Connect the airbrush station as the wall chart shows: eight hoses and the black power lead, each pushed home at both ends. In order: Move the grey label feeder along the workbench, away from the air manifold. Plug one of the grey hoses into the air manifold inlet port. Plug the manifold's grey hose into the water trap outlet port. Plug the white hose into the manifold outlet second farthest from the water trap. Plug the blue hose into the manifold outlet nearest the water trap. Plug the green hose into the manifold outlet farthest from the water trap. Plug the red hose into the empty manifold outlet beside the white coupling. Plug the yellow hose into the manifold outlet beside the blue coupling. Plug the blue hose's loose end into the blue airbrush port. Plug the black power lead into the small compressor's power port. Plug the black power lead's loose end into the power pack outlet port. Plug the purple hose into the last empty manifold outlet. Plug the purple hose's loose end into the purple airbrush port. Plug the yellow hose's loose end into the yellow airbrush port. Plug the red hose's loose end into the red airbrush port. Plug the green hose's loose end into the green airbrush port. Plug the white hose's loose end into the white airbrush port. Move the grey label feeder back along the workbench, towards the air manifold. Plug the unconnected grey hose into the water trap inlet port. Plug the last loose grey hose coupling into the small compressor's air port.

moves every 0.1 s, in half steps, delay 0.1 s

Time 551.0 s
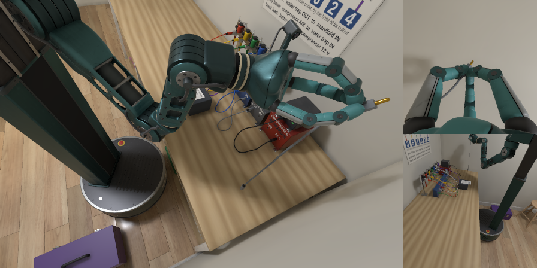C556 R562538299582478447443454432000t500490649i499500645m490505650e479603330

R588508545504486512500
R577508538503488510500m538478459
R565508532504490507500
R550506526502494506500
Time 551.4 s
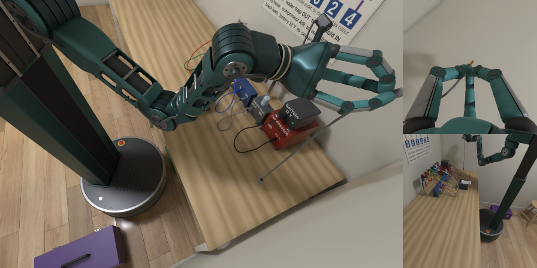C556 R579540308587486454453452426000t500490649i499500645m490505650e488596335

R536504519501496504500
R520502512t500529479i473485471m536479463
R507500502t500524484i478487479m532482471
R500500500500498500500t500522486i481489482m529483475
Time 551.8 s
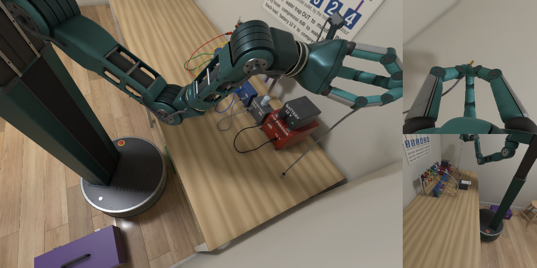C556 R586541312589489456456451425000t500490649i499500645m490505650e491592338

R499500498
hold
hold
hold
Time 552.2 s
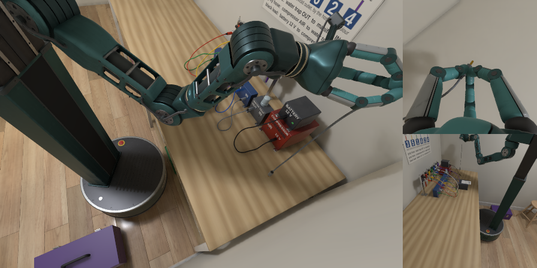C556 R586541312589489456457451424000t500489649i500500645m490506650e491592338

hold
R490518503
R478538505
R467558507
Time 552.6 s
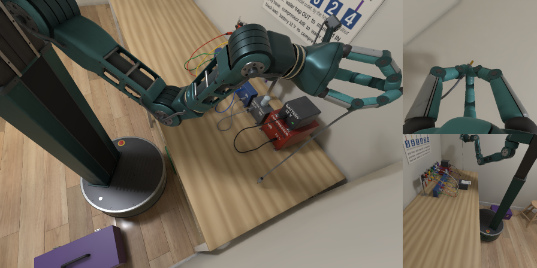C556 R585543312589489456457451424000t500489649i500500645m490506650e490593338

R456566510501500502500
R449572513
R443572515t500523485i479488480m530482473
R437570515500498500500t500527481i476486475m534481467
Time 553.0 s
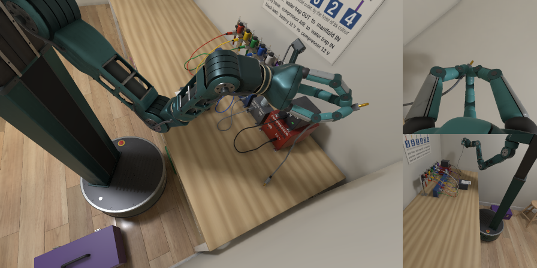C556 R575557314589490456457451424000t500489649i500500645m490506650e482606340

R435566515500498503500t500530478i473484470m537479462
R433562516500498503500t500531476i471483467m538478459
R431560517501498502500
R431562520503496503500i472484468
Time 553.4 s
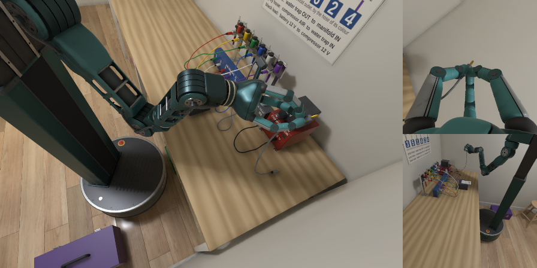C556 R561571317590491458459451423000t500490649i499500645m490505650e468619344

R432562522501494504500
R434562523501494504500
R435562525502494506500
R436562526501492507500
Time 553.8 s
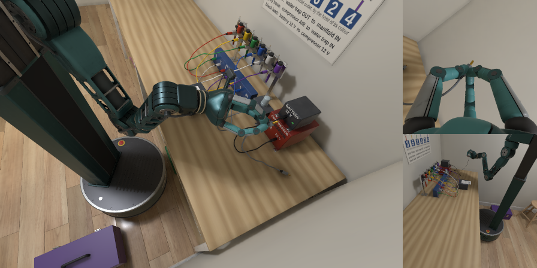C556 R547584322592494461464451421000t500490649i499500645m490505650e452629349

R439564529502490509500
R441566532502488509500t500529479i473485471m536479463
R447566536502486512500t500524484i478487479m532482471
R453568538501484514500t500522486i481489482m529483475
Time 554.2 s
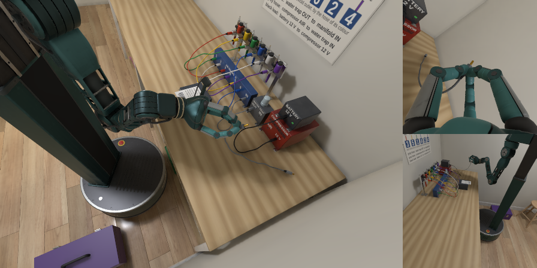C556 R534598329595501469473450418000t500490649i499500645m490505650e436635356

R463570543501482514500t500523485i479488480m530482473
R475572549501480517500t500522486i481489482m529483475
R487572554501478520500
R501570558501476520500
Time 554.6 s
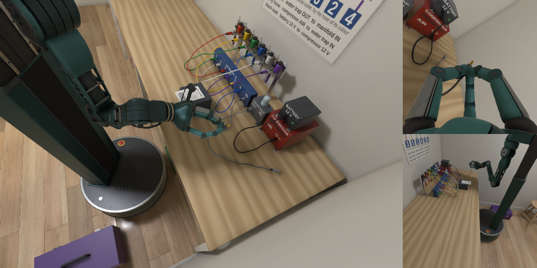C556 R527613339598512482490448415000t500489649i500500645m490506650e425636363

R512568560499476521500
R524564558499476524500
R534562557497476525500t500525483i477487478m532481470
R543558556496476527500t500528480i474485473m535480465
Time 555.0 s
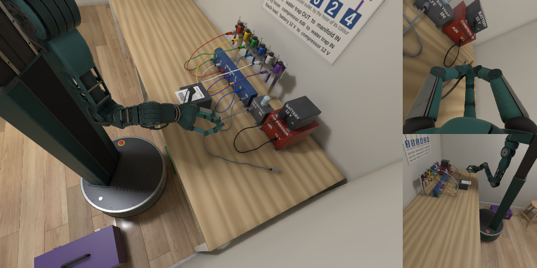C556 R530628352596527498513448416000t500489649i500500645m490506650e425636363

R551554554494478528500t500531476i471483467m538478459
R560548552493480529500
R566544549491482530500i472484468
R572538547491484530500
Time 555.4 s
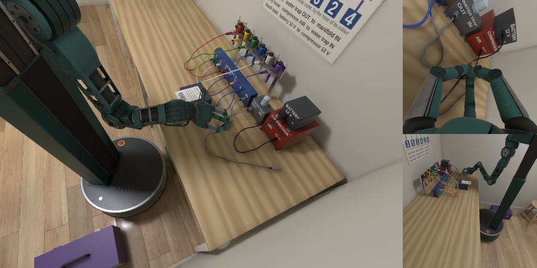C556 R541639363588546511536449422000t500490649i499500645m490505650e438634360

R575534545491486528500
R578528542492488522500
R577526541494490518500
R573522539494494515500
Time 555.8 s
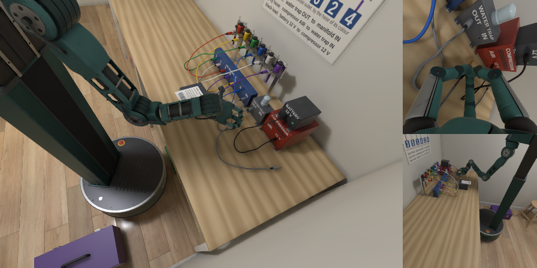C556 R557647373577562515552452429000t500490649i499500645m490505650e458628360

R565518532494496512500
R553512524496496508500
R540508517498498504500
R520504509
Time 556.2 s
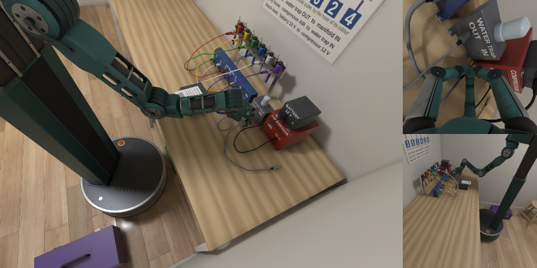C556 R570651379572568516558454433000t500490649i499500645m490505650e473618362

Rt500529479i473485471m536479463
R500498500500500500500t500524484i478487479m532482471
Rt500522486i481489482m529483475
R500500500
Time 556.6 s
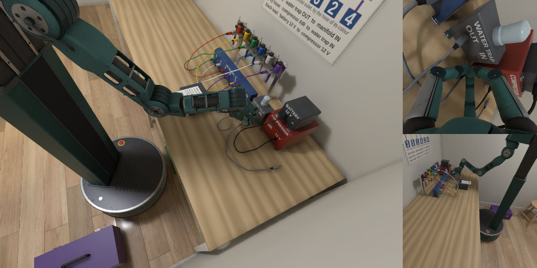C556 R572651380571568515558454433000t500489649i499500645m490506650e476617363

hold
hold
hold
hold
R505498503
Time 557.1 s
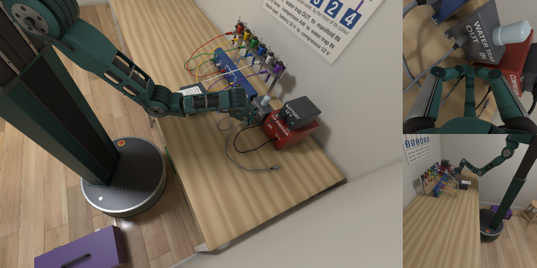C556 R571651380571568515558454433000t500489649i499500645m490506650e476616363

R512498506498502501500
R513498507
R512498506
R511498504
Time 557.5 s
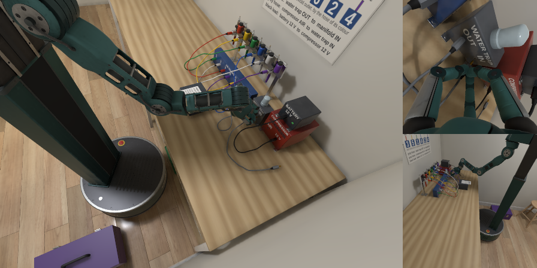C556 R574651381571569514558454433000t500489649i499500645m490506650e478615363

R511500504
R509502505
R509500505
R508498504t500523485i479488480m530482473
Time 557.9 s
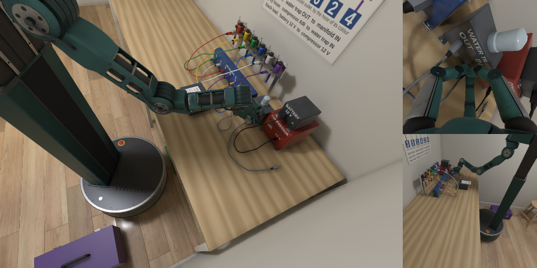C556 R576651382571569514558454433000t500489649i499500645m490506650e479613364

R510498502t500527481i476486475m534481467
R508500504t500530478i473484470m537479462
Rt500531476i472484468m538478459
R505500503502500499500
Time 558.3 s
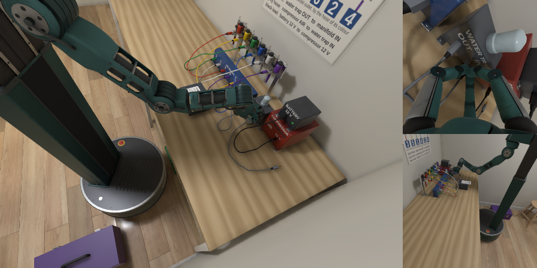C556 R576651382571569514558454433000t500489649i499500645m490506650e480612364

hold
hold
R511498507
R516498507
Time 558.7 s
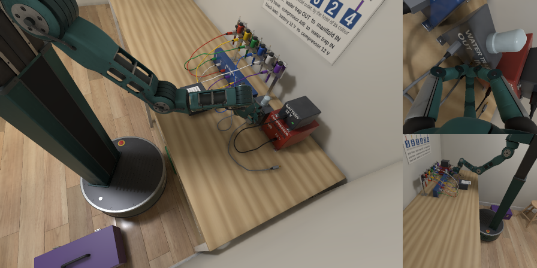C556 R576651382571569514558455432000t500489649i499500645m490506650e480612364

R519496510
R522496511
R524496511
R524496511
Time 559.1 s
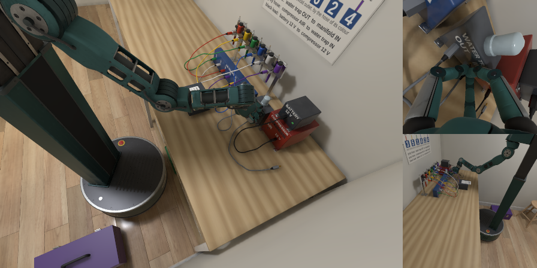C556 R578651383570570514558455432000t500489649i498499644m490506650e482611364

R524498514
R523498512
R522498511
R524498511
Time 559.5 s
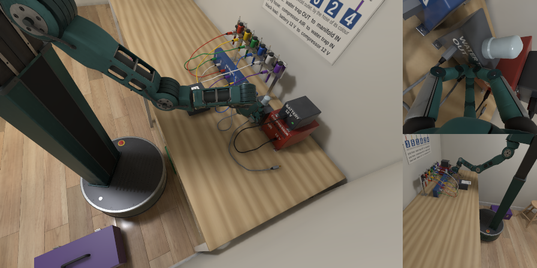C556 R579651384570570514558455432000t500489649i498499644m490506650e484609365

hold
Ri474485470
hold
Rm538478460
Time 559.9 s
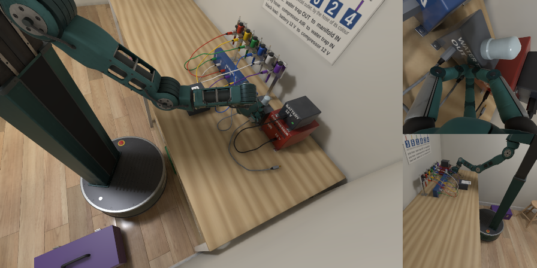C556 R580650384571569514558455432002t500489650i495497643m490506650e484609365

Rt500530478i481489479m536479463
R514504504t500525482i499500501m528484471
R508504501t500514492i515509518m516491486
R503506497502500493500t500497501i533519529m496502502
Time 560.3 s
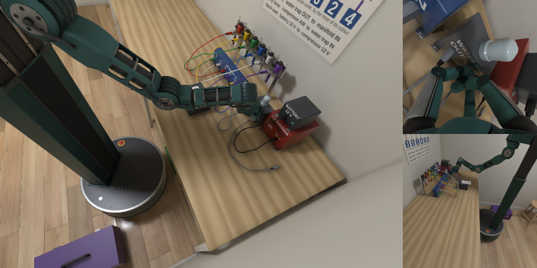C556 R579650385570569515558455432009t500492648i475486622m498501646e484608365

R501506494509496485500t500489504i539523527m485509507
R498508494514494476500t500489504i532518519
R495512494517492473500t500482505i526515515m491505503
R496508495517492470500t500457505i498499498m517490489
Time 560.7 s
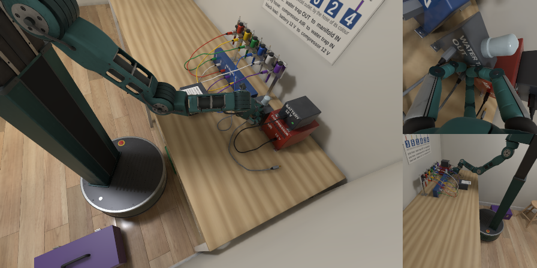C556 R579651384577560522555453431011t500481652i504502647m485509652e480613363

R497506497517490470500t500480503i472484477m537478470
R492512499517490470500t500504496i462478462m540477460
R487516500518490472500t500519492i463479464m536479465
R485518497517492470500t500526486i459476462m545474460
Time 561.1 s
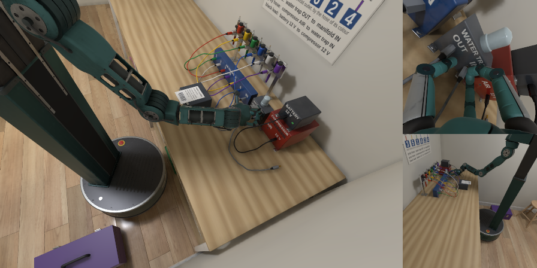C556 R578651383586538533549451428012t500467653i502501646m493504647e473619359

R482524494517492473500t500514491i463479468m543475466
R485524497514492479500t500493505i514508504m491505503
R489522499508496488500t500500504i488493490m517490487
Rt500516495i471483472m534480468
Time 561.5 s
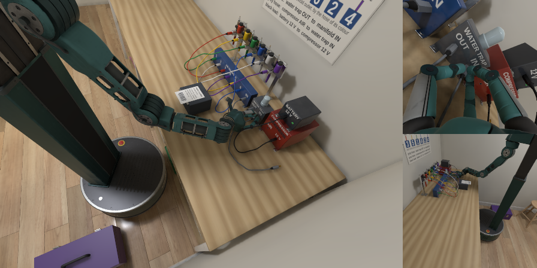C556 R576653382589518541544451425008t500478649i504502651m491505654e469621357

Rt500533479i459476453m544475450
Rt500529480m543475451
R498512504t500529481i460477453
R502512506t500528481
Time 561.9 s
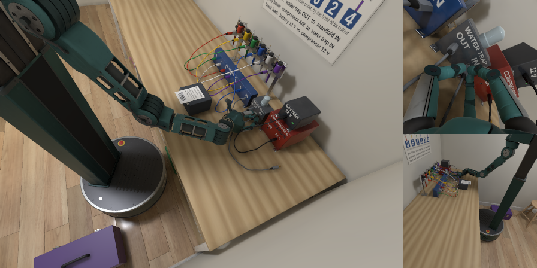C556 R576653382590516541543450425002t500483648i502501650m493504652e468622356

R506512508
R512512511
R517512512t500524484i462478455
R520514512
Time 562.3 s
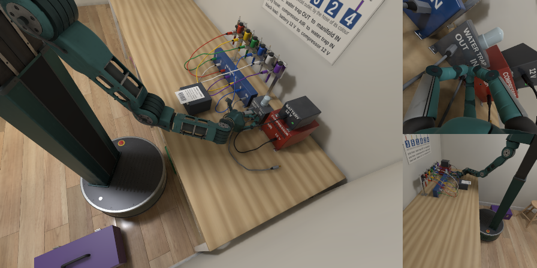C556 R577652382590516541543451424000t500487646i500500649m492505653e469621357

R524514514
R525514515
R525516515
R524516514
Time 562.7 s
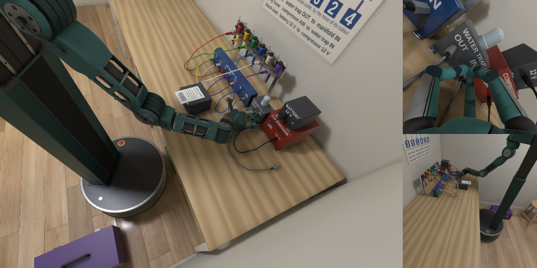C556 R577652382590517541544451425000t500487646i499499649m492505653e471620357

hold
Rt500520487
Rt500487508i506503504m501499500
Rt500490508
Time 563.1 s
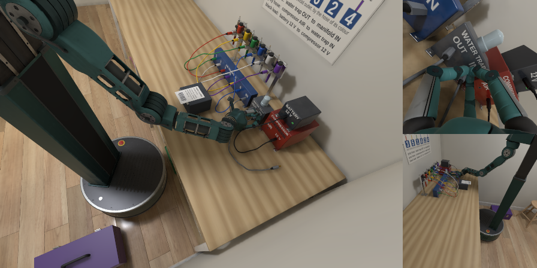C556 R578651383590516541544451425000t500490645i499499649m492505653e472619357

R516520507500496503500t500492506
R518520509498494501500t500497502i500500501m503498499
R514516511500498500500t500515492i480488485m521488485
R513516513502504499500t500529482i466480466m535480467
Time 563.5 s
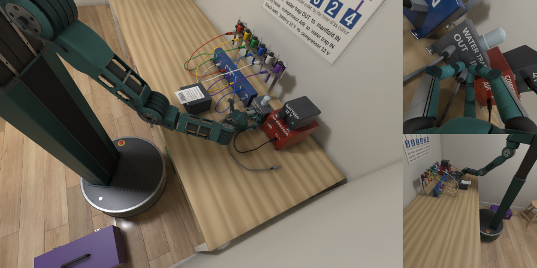C556 R579652383589516543545450426006t500480652i504502652m493504652e474618356

R513516513500506500500t500535475i459477452m542476453
R511514514498506504500
R511512514496504508500m541476454
R512512511498500510500
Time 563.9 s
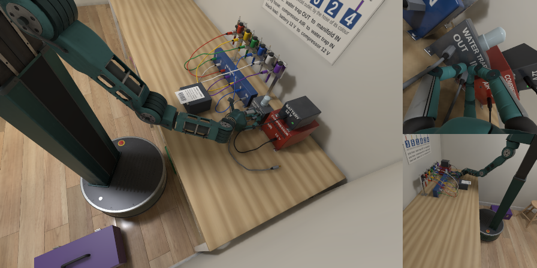C556 R579652383591516539541450424002t500484650i502501650m493504651e472619357

R512512511496494508500
R512512508498490504500
R512514508500490500500
R512514508502494499500t500532477
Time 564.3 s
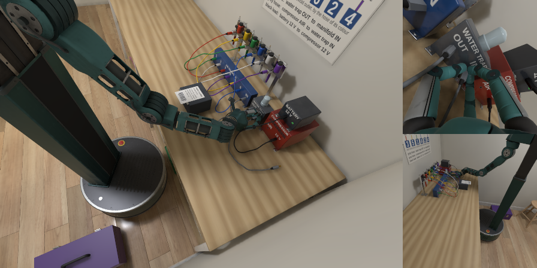C556 R579652383589518541545451426001t500484650i502501650m493504651e473619357

R512514511500498500500
R510514512498502501500
hold
R510512512500500503500
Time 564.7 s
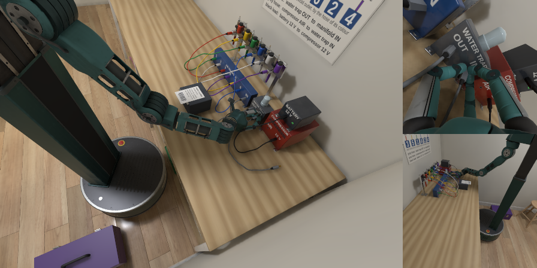C556 R579652383590516541543450425001t500484650i502501650m493504651e473618357

hold
hold
R513514510498492501500
R513514507498488501500
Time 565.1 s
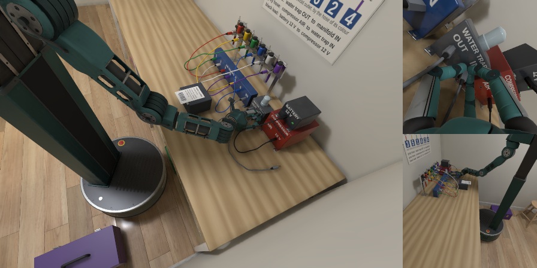C556 R579652383590516541543451424001t500484650i502501650m493504651e472619357

R513516510502494499500
R512516511503502495500m541476455
R510516515500508497500
R510514515498510504500
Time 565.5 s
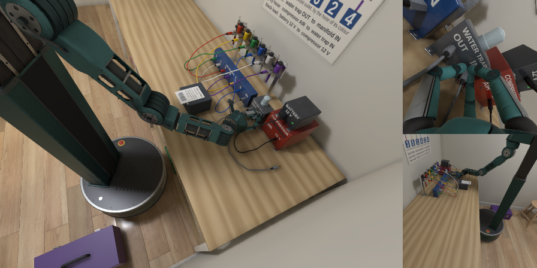C556 R579652383590512542542450424001t500484650i502501650m493504651e474617356

R510512515496508511500
R511510514494502515500
R512510511493492513500
R512512508496486508500i461478454
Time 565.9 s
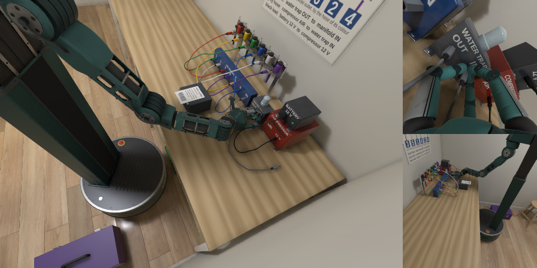C556 R579652383591519537542451424001t500484649i502501650m493504651e471620358

R513514507501486502500
R512516508505490496500
R512516511502498496500
R511514514500506500500
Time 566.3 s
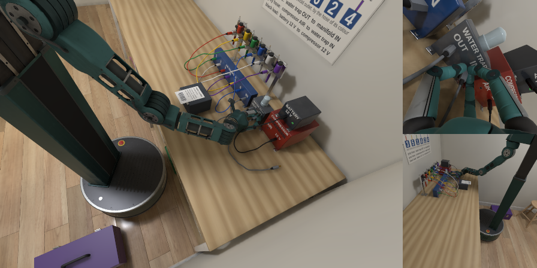C556 R579652383588517544546451426001t500484650i502501650m493504651e475617356

hold
hold
hold
R507508505t500529481i465480460m538478461
R500504500t500516492i482490483m522488483
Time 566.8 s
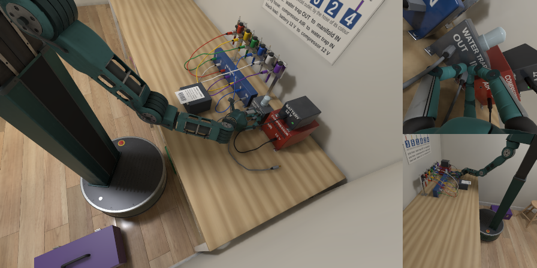C556 R579652383590516541543451424001t500484649i502501650m493504651e473618357

R497504497t500499501i508505499m497502498
R495504497t500493502i518510502m488507501
R486508496t500492503m486508502
R481508495t500493502m487508502
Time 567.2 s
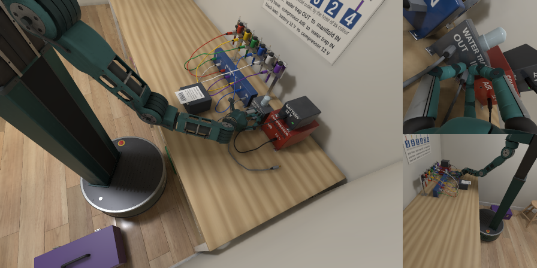C556 R579653383589517541544451425011t500481651i508505649m489506650e472619356

R481508495t500498501m495503501
R485506497m500500501
Rm502499500
Rt500501500
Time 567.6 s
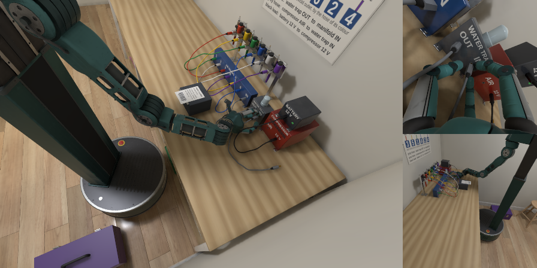C556 R575654382589518542545451425032t500476653i520511652m478513653e468622356

R500500500
hold
hold
R492498496
R487496493t500503500i498499500m502499500
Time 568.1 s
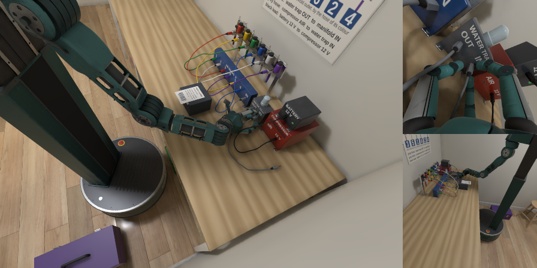C556 R575654382589518542544451425030t500477653i520511652m479512652e467622356

R485498491t500504498i496498498m504498498
R491500495t500512495i486492493m515492493
R496500498499500498500t500502500i499499500m501499500
R497500500t500507498i492495497m508495497
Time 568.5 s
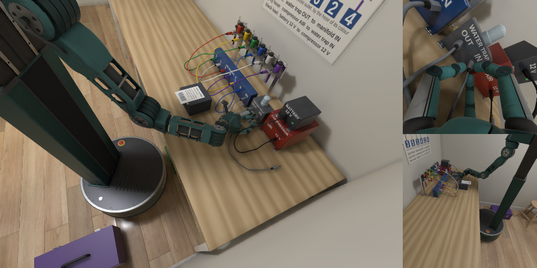C556 R572654380589518541544451425012t500485650i512507649m488507649e465624356

Rt500495503i506504504m494503504
Rt500499502i503502503m497501503
Rt500501502i501501503m499500503
Rt500504500m503498501
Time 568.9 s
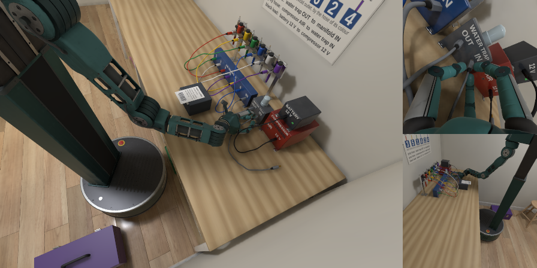C556 R572654380589517541544450425018t500483652i515509652m485509652e464624356

Rt500505500i496498500m505497500
Rt500505500i495497500m505497500
Rt500505500m505497500
Rt500501500i495497500m503498500
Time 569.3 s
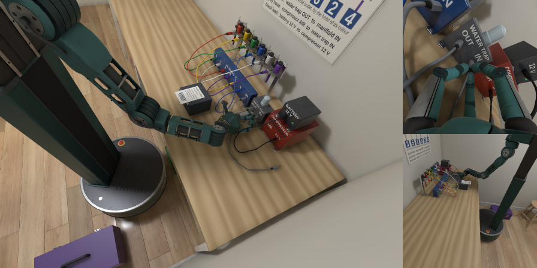C556 R572654380589517541544450425008t500489653i511506653m489506653e464624356

Rt500499500i495497500m501500499
Rt500508496i491495495m511494494
Rt500524485i475485479m528484478
Rt500530480i467481468m536479468
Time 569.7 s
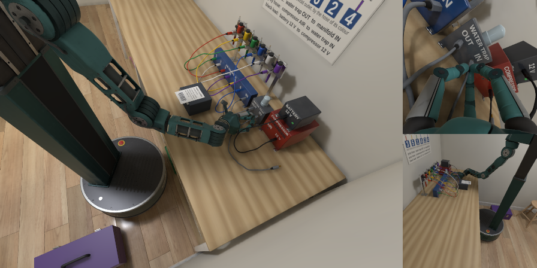C556 R572654380589517541544450425003t500489653i506504652m491505653e464624356

Rt500531479i468482469m536479466
R501504502t500533476i466480464m539478461
R504504502t500536472i463479458m541476455
R508504504t500537470i462478455m542476452
